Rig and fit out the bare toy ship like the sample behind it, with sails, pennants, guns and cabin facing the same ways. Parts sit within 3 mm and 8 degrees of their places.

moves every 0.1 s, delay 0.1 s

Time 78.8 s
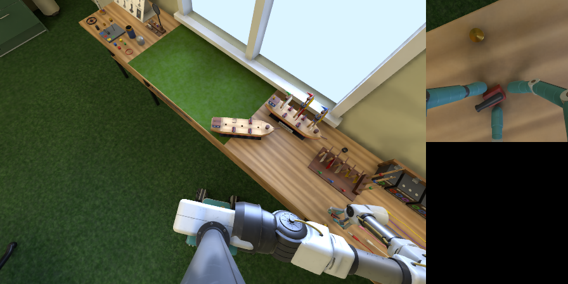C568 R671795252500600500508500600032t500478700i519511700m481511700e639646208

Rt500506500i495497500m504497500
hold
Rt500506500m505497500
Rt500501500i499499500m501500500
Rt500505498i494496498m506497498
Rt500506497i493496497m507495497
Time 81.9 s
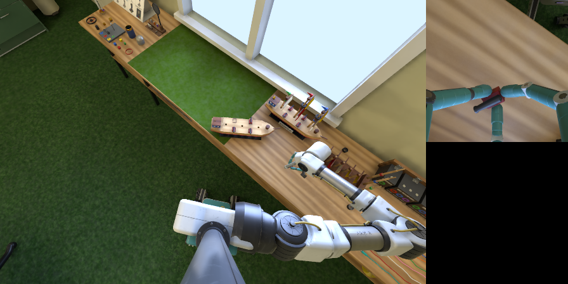C568 R605769320495600505422493563016t500486699i511506698m486509699e643663235

R440486559503475500500e488524566
R440486559503475500500i499500500m505494498
R440486560503475499500
R440486560503476499500
R440487560504476499500
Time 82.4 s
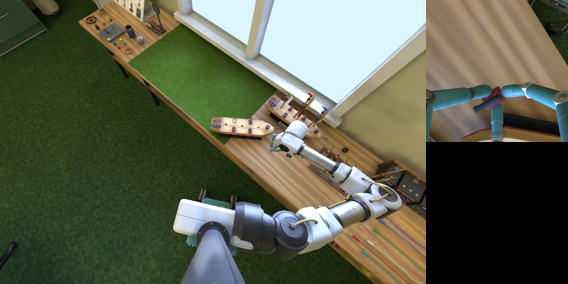C568 R582764344493600506406491532016t500486699i511506699m486508699e638673262

R440488559504475499500
R440490559504475499500e463506564
R440493559504475499500e458505563
R440495560504475499500e454502561
R440499559504475499500
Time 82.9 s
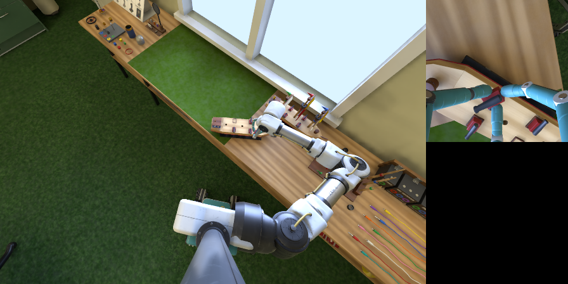C568 R561761365492599508400492502016t500486699i511506699m486508699e625677290

R440504559505476499500t500503499i498500499
R444514555504477499500
R450524549504480499500
R464529534503485499500t500504499m506494498
R478528519t500505499i498499500
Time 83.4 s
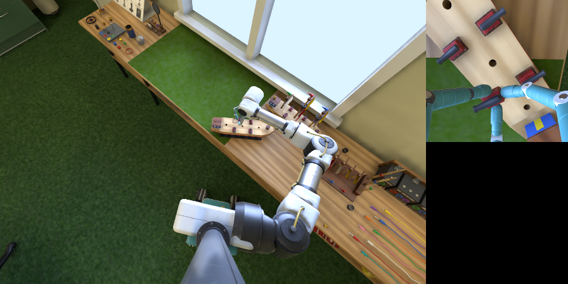C568 R539764388490599509405494469016t500485699i510507698m486508699e603680311

R490518508502496500500i497499499m507494497
R497509502t500504499i499500500m505495498
Rm504496498
hold
Rm505495498
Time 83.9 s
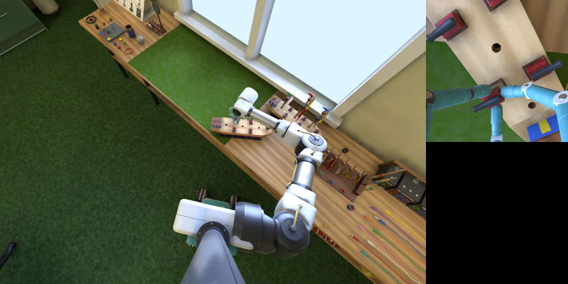C569 R534772393490599511408495461016t500485699i510507698m486508699e597684314

hold
hold
hold
R500499498
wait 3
Ri499498499
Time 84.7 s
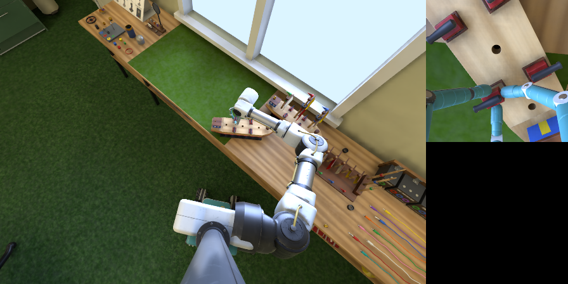C569 R534772393490599511408495461016t500485699i510507698m485508699e597684314

hold
hold
R497500498501496498500
R496501497501493497500
R496502497501493497500
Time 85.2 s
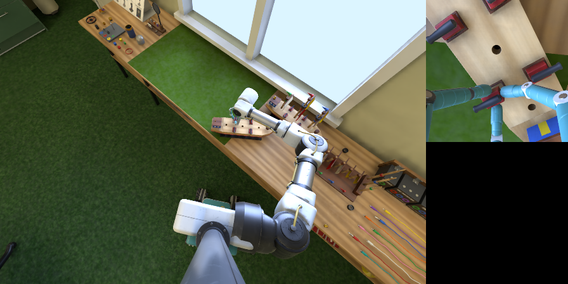C569 R534772393490599511409495460016t500485699i510506698m486508699e597684314

R497503498
hold
R499502498
hold
R500500497
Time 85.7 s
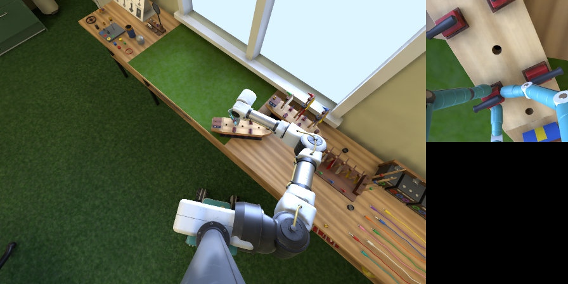C569 R533773392492599511411498455016t500485699i510506698m486508699e596684314

hold
R500499497
R499500499498500498500
R498500500496500496500
R496501502494500494500
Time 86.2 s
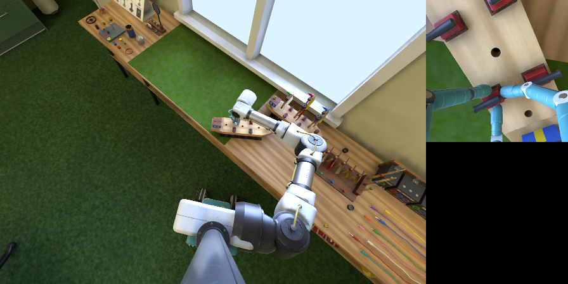C568 R533774392492599510411498455016t500485699i510506698m485508699e596684314

R496501502494500493500
R496500501495500493500
R497499501496500494500
hold
hold
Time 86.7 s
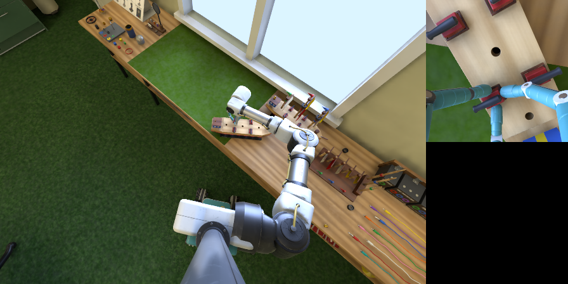C569 R533774392501600503411502455016t500485699i510506698m485508699e589683318

Ri499500500
hold
hold
Rt500502499m503498499
Rt500499500i500499500m500499500
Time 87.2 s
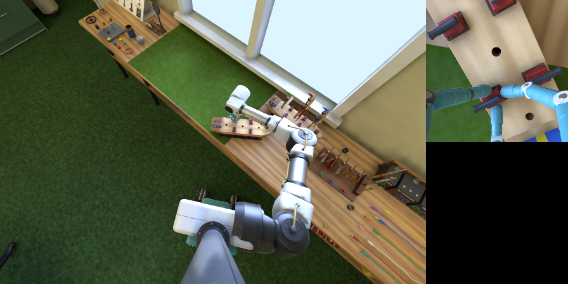C569 R533774392502600502411503455016t500485699i510506698m485508699e587683319

Ri501500500m499500500
Rt500498500i502501500m498501500
Rt500498500i502502500m498501500
Rt500497500i503502500m498501500
Rt500495500i505503500m497502500
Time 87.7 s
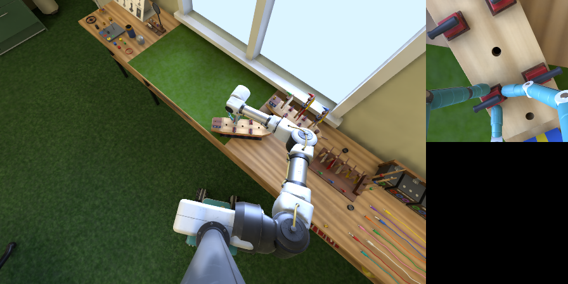C569 R533774392502600502411503455021t500483699i512507698m483509699e587683319

Ri505503501m498501500
Ri505502501
Ri503501501
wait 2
R498494499
R498486499e503491502
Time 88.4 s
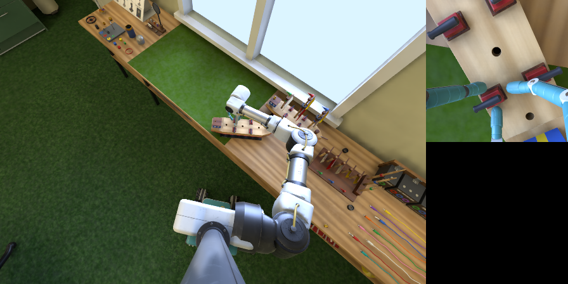C569 R533774392502600502411503455031t500478699i518510699m481511699e587683319

R502477495
R510471486500501500500
R522472471
R535477455500502500500
R545484442499503500500
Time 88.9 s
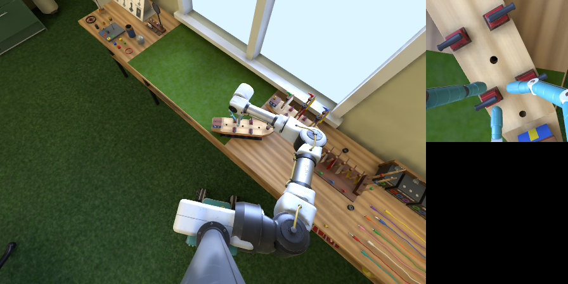C569 R538765387502600503410503456031t500478699i518510699m481511699e594678317

R551490435499503500500
R553495432499503500500e562493446
R552499431499503500500e559492441
R552500432499503500500
R552502432499504500500
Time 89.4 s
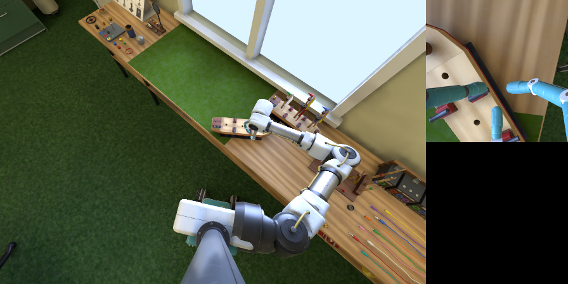C568 R558763362502600503409503460031t500478699i518510699m481511699e618676299

R552503432
R552504432499503500500
R552504432498503501500
R552504432499504500500
R552505432499504500500
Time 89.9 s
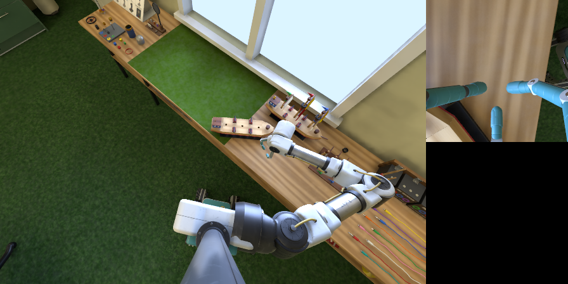C568 R579764336501600502407502464031t500478699i518510699m481511699e636672271

R552505432499503500500
R552505432499503500500
R552504432499503500500
R552504432499503500500
R552504432499503500500
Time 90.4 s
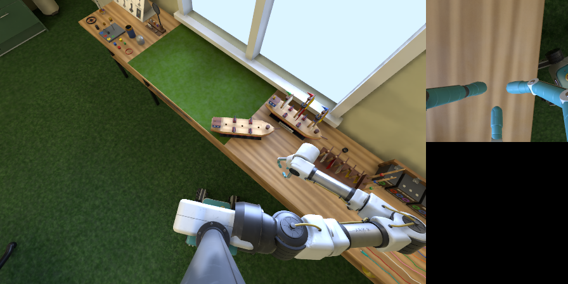C568 R600767309501600501405501468031t500478699i518510699m481511699e644664238

R552505432499503500500
R552505433499503500500e486464430
R552506433500503500500e481466435
R552507432500504500500
R552508432500504500500
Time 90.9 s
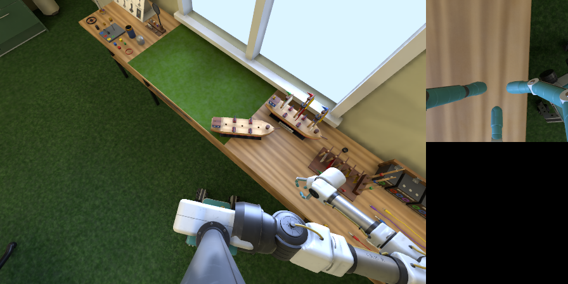C568 R621770283500600501404500472031t500478699i518510699m481511699e640650209

R553508432
R552509433499503500500e479476463
R552511433499503499500
R551515434499504500500
R549519436
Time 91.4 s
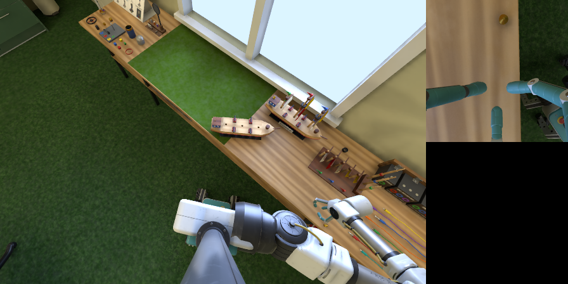C568 R643774257500600500403500477031t500478699i518510699m481511699e631638192

R542522446500503499500
R530523462500502499500e503504504
R517519477e505508506
R508511490e505507506
Re503506503
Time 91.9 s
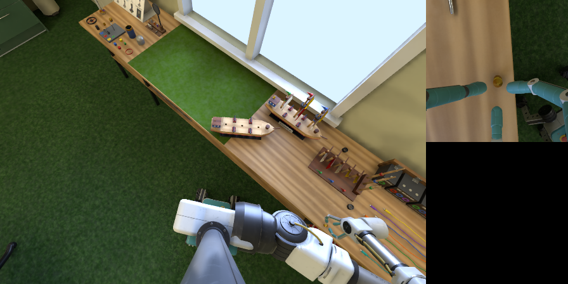C568 R656782240500600500402500480031t500478699i519510699m481511699e629636190

hold
hold
hold
R497505501t500502500i499500500m502499500
R496512501t500504499i496498499m505497499
